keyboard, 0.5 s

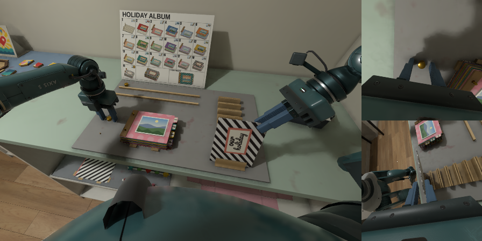R 201 300 252, -66 74 -6, 17 23 96, 17. L -276 449 411, 0 100 0, 98 0 -19, 40. Base. Head -14 49. Camera 470, 0 75 66, 100 0 0

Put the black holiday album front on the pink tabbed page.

R> x17 L> x40
